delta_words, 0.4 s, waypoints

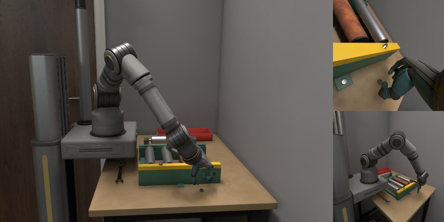R 129 438 853, 0 100 0, 90 0 43, 14, tips 15 21 91, 14 58 92, 6 37 62. Base. Camera 465, 0 21 98, 100 -1 0

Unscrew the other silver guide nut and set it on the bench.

R left 2 up 70 away 13 cw 1t500499501i500500500m500501499 B500500500
